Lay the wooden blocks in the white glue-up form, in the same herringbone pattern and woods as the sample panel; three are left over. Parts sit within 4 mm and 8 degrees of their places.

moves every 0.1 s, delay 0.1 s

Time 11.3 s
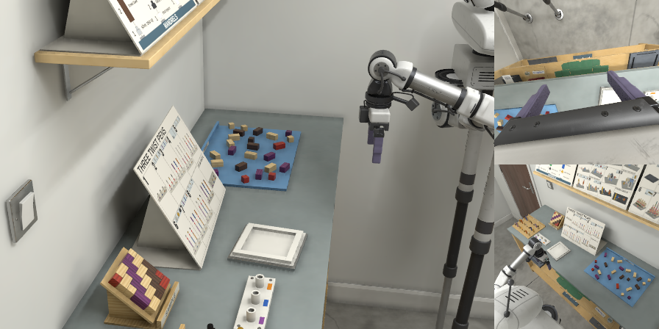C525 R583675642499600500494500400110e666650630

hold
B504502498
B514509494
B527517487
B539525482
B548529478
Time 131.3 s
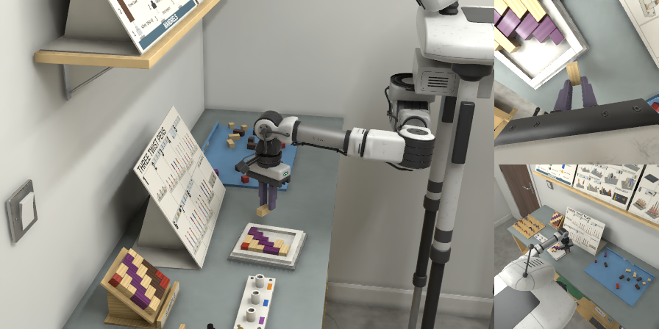C525 R514714638500600500422500563018e602662618

R508504450499476500500
R506503462499482500500
R503502477499489500500
R501501488500494500500
hold
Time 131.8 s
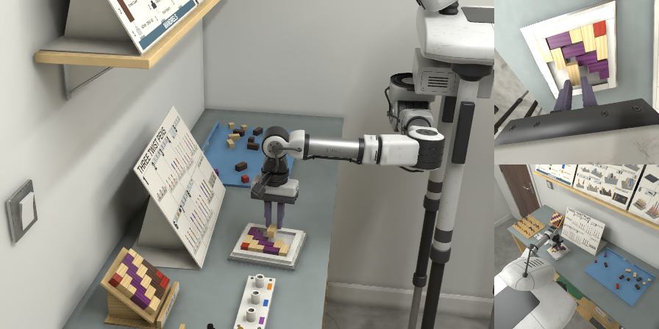C525 R518716615500600500404500528018e608662617

R500500499
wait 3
R500501501
R500502501
R500505500
R500507500
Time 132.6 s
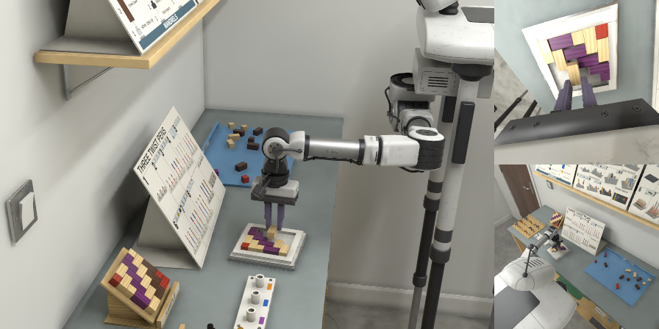C525 R518716614500600500404500527018e608663617

R501509500
R501509499
R501510497
R500509496
R500506497
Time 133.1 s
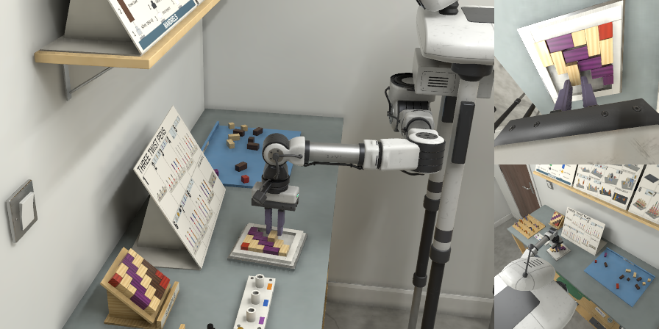C525 R518720614500600500404500527018e609665617

R499505498
hold
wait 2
R500501500500500500510
hold
hold
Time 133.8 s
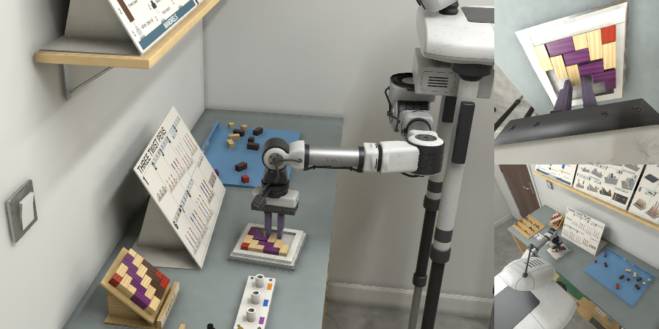C525 R518722613500600500404500527018e608666617

hold
hold
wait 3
R500492500
R500485501500500500503
R499483506500503500500
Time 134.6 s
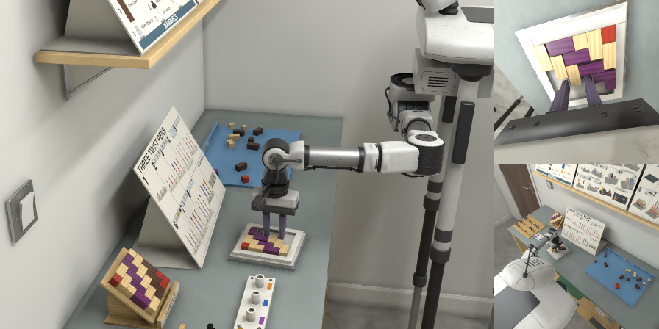C525 R518722613500600500404500527028e608665617

R497488515500507500500
R492493534500516500500
R489498552500525500500
R487500563500531500500e480503503
R486500567500533500500
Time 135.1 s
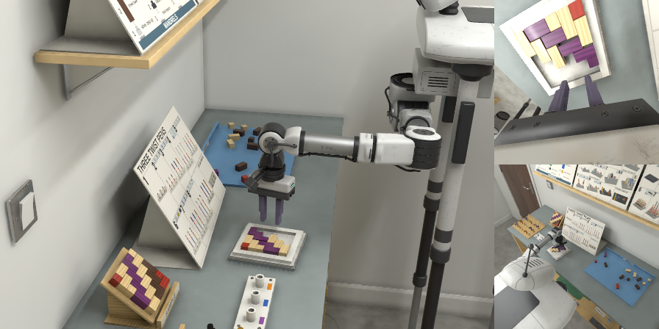C525 R516716622500600500409500542031e605662618

R486500569501534500500
R486500569501534500500
R486500569501534500500
R485500569500533500500
R486500569500533500500
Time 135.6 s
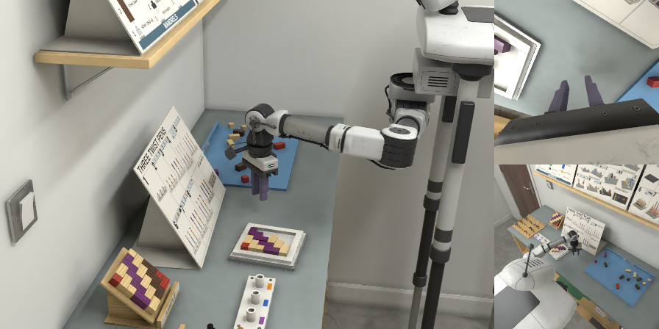C525 R508716660500600500453500588031e590663621

R486500568500534500500
R486500568501534500500
R485500568501533500500e453506530
R485501569501533500500
R486501569500534500500
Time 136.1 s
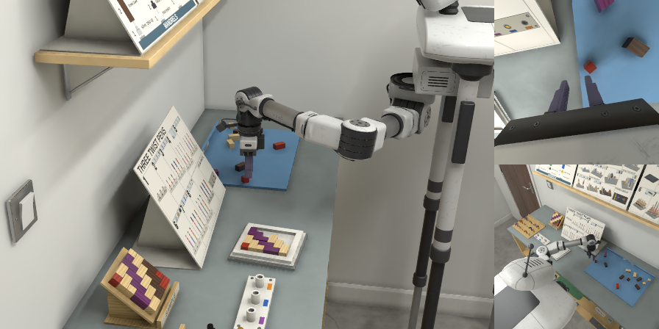C525 R501716695500600500511500599031e567663634

R486500568500534500500
R486499568500533500500
R485500569501533500500
R485501569501533500500
R486502566501533500500
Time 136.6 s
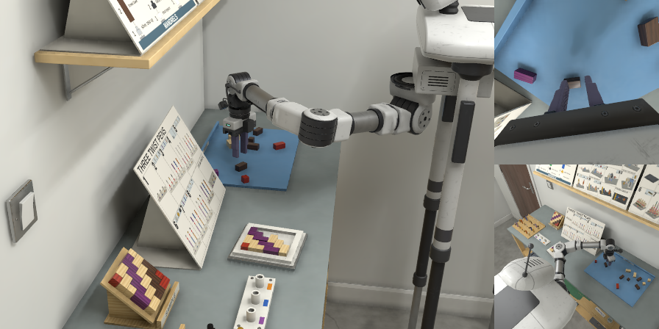C525 R495716727500600499560500580031e545664657

R487502562500531501500
R489502551500525501500
R492501539500519501500
R495501523501511500500
R497500512501506500500
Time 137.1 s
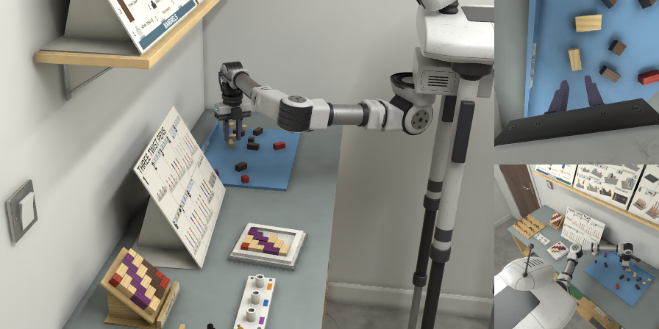C525 R488717760500600499593500536031e533664682

hold
hold
hold
hold
hold
R500505500
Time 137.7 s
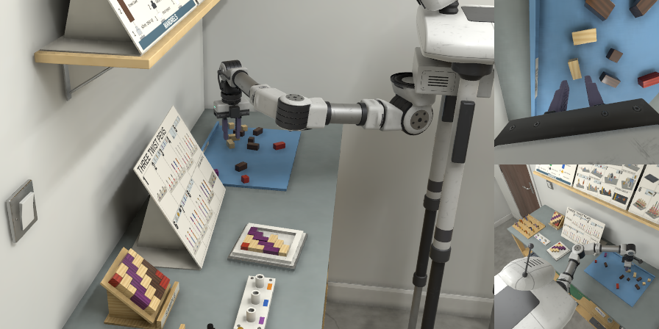C525 R488717763500600500595500531031e533664684

R500509500500499500500
R500513500
R500513500
R500511500
R500507500
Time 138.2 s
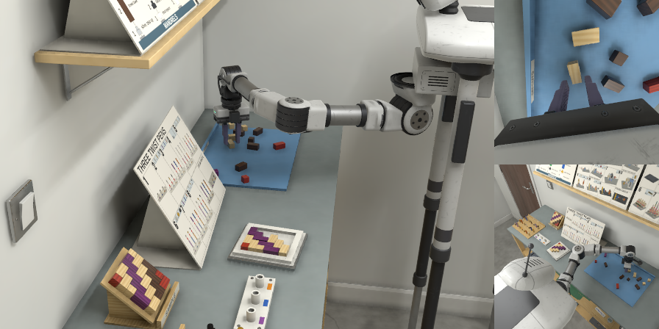C525 R488721763500600500595500532031e532667684

hold
hold
R500500500500500500469
hold
hold
hold
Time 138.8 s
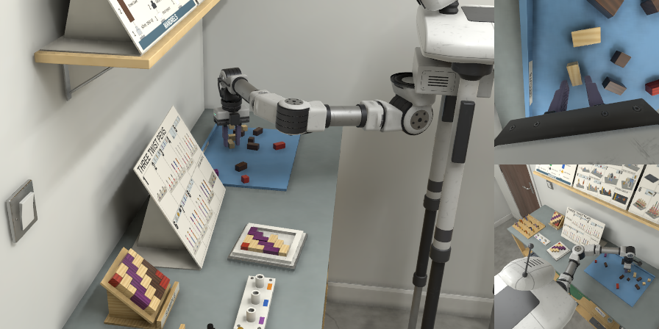C525 R488723763500600500595500532027e532667684

hold
hold
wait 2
R500488500
R500477499
R501474494500497500500
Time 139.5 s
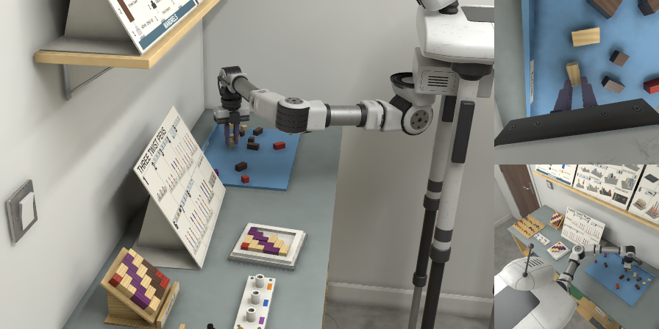C525 R488720763500600500595500532018e532667684

R503481486500492500500
R506490468500483500500
R509496451500475500500e515500457
R512499439500470500500e522502447
R513500436500467499500
